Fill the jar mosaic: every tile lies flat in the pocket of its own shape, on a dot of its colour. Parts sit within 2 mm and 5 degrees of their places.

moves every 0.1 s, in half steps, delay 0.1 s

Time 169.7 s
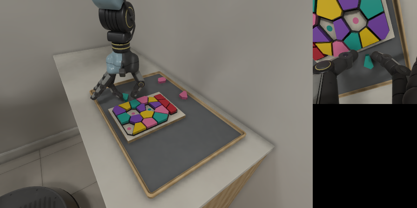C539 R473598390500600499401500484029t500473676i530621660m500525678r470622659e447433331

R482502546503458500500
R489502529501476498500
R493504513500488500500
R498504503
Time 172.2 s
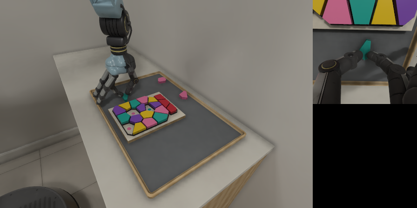C539 R469605401500600500414500449007t500484676i530615665m500514678r470613667e451442337

R501470498500508500500i500492505r500494504
R505462496500520500500i500492505
R509462491500536500500i500492505r500497502
R516468484500556500500
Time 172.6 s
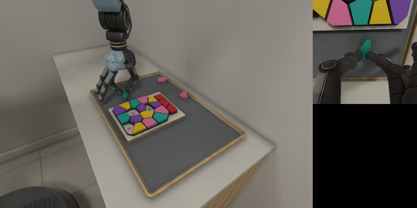C539 R470600401500600500410500456007t500484676i530605671m500514678r470606671e449438335

R521478481500572500500
R529486476500586500500
R534492473500592500500
R535496468500596500500
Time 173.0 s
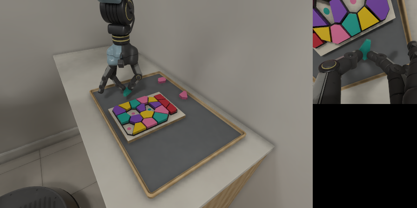C539 R474595397500600500400500505007t500484676i530600675m500514678r470605672e444432335

R535498471500596500500
R535498471500596500500e482490522
R534500470500596500500e484492523
R535500468500596500500e487496522
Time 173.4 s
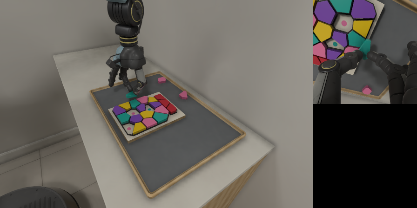C539 R481594391500600500428500569007t500484676i530599675m500514678r470605672e441430339

R535500471500596500500
R535500471500596500500
R535498471500596500500
R535498468500596500500
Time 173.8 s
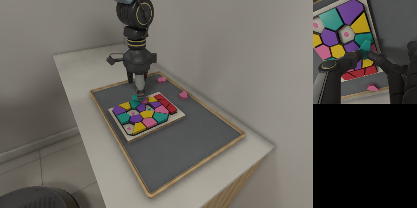C539 R490594384500600500501500600007t500484676i530599675m500514678r470605672e438429344

R534500470500594500500
R529504474498584499500
R524508480498572499500
R515512486500550500500
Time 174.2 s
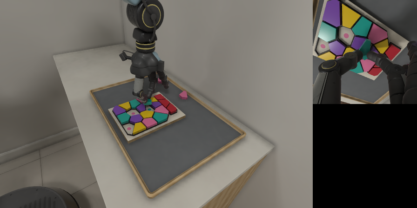C539 R496594378500600500556500583007t500484676i530599675m500514678r470605672e437430347

R509512491500530500500
R505510496500514500500
R502506501
R500504500
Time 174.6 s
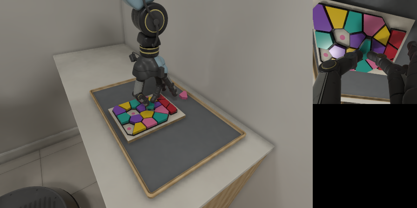C539 R498597376500600500577500564007t500484676i530599675m500514678r470605672e438432350

hold
hold
hold
R502506501t500512495m500481492
R500514503t500511496m500483493
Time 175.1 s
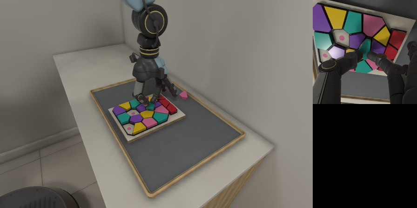C539 R498597376500600500576500565007t500484676i530599675m500514678r470605672e438433350

R500518503t500510496m500485493
R500516500m500486494
R498512499t500509496
R500508500t500509497m500487495
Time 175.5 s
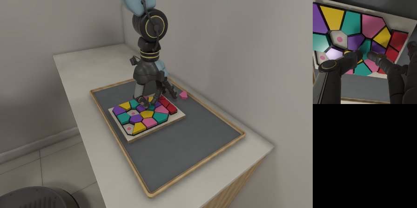C539 R499600376500600500576500565007t500484676i530599675m500514678r470605672e439435351

R500504500t500508497
Rm500488495
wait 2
Rt500506498i500502498m500490496r500502499
R500500500t500498499i500512493m500500498r500509494
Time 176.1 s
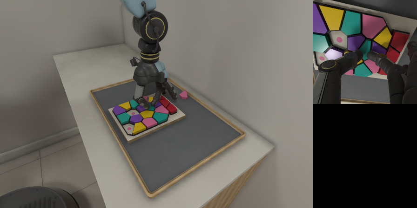C539 R499601376500600500576500565007t500484676i530599675m500515679r470605672e440435351

R500494500500498500500t500489500i500520487m500510499r500513490
R503486502500492500500t500486500i500520486m500514500
R512478511500472500500i500514489r500507494
R523476519500448500500r500507494
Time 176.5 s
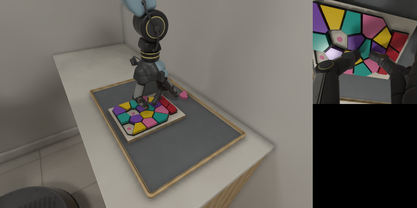C539 R499600377500600500575500567022t500476676i530617663m500522678r470613666e439435350

R538484529500426500500r500506495
R547492538500410500500
R551498542500404500500r500505496
R553498543501404498500r500506495
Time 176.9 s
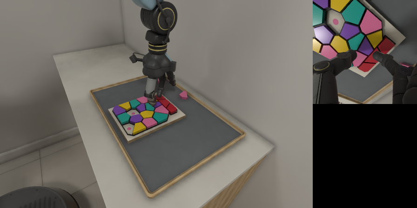C539 R506596382500600500533501595035t500470676i530623658m500528678r470615666e444437346

R551500542503404500500
R551500542501402498500
R553500543501402498500r500505496e537548482
R552500544500404500500
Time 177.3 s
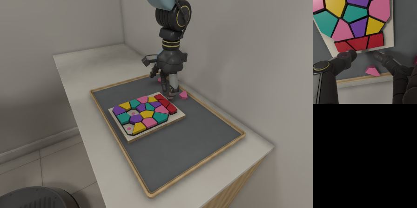C539 R517596391500600500462500592035t500469676i530623658m500528678r470617664e453446340

R550500540500408500500r500505496
R548500536501410498500r500505495
R543502533501418498500
R535508530501426498500r500504496
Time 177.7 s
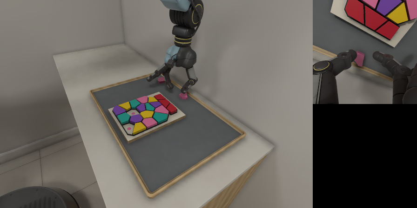C539 R528596400500600499411500546035t500469676i530623658m500528678r470621660e460458337

R525512523501446498500r500503497
R515512513501466498500r500503497
R507508507501484498500
R503508502r500503497
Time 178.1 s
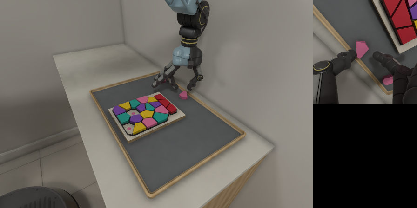C539 R534598405500600500400500506035t500469676i530623658m500528678r470619662e464467336

R500506500500500500500r500503497
Rr500503497
Rr500503497
hold
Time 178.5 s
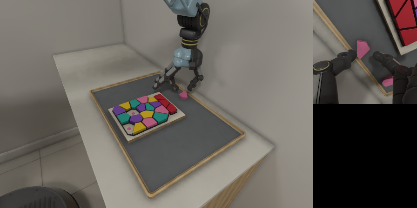C539 R534599405500600500400500504035t500469676i530623658m500528678r470616664e465468337

Rt500501500m500499500r500508493
R500508500t500504500m500495500r500509492
R500520500500502500500t500505500
R502528501t500505500m500495500
R502528501500502500500t500505500m500495500
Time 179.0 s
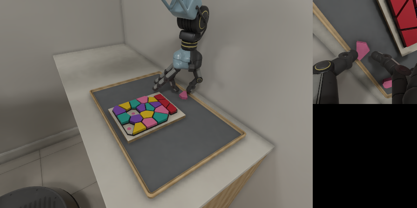C539 R534602405500600500400500505028t500473676i530623658m500524678r470620661e465469337

R500520500t500505500m500495500
R500512500t500505500m500495500
R500504500t500505500m500494500
Rt500505500m500494500
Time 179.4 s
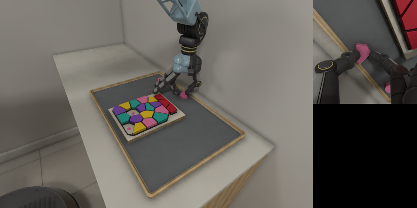C539 R534605405500600500400500505018t500478676i530623658m500519679r470620661e466472338

Rt500505500m500493499
Rt500505500m500493499
Rt500499500m500493499
Rt500503499m500496498
Rt500508497i500499501m500488495r500502498
Rt500513495i500495504m500481492r500498501
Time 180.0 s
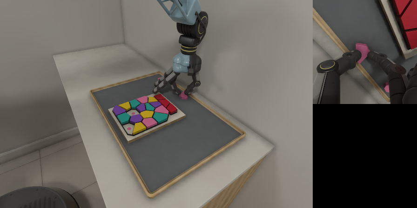C539 R534605405500600500400500505012t500480676i530623658m500516679r470620661e466472338

Rt500515494i500491507m500477490r500495504
R500502500i500492506r500494504
R500496500i500492506r500496503
R500484497500502500500i500492505r500498501
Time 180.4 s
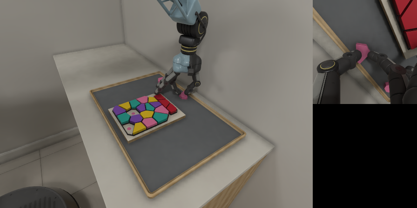C539 R534605405500600500400500505012t500481676i530615665m500516679r470610669e466472338

R496472495500506500500i500492505
R488464489500518500500i500492505r500501499
R483462483500532500500i500492505
R470466469500550500500i500492505r500504498
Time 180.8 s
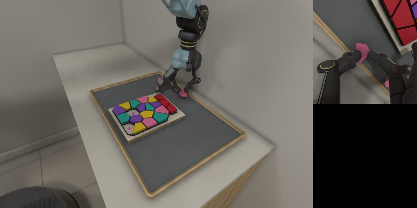C539 R533600404500600500401500515012t500481676i530605671m500516679r470604673e464467337

R458474455500566500500
R443482442502580501500
R434486434500588503500
R429492427499592502500r500499501
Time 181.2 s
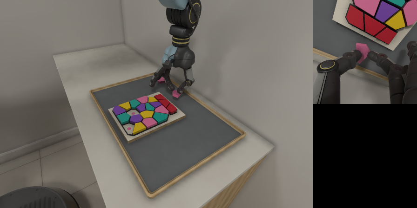C539 R523595394501600501421500562012t500481676i530599675m500516679r470608670e458452335

R429498427499594502500
R428500429499594502500r500499500
R432500427499594502500
R431498428500594503500
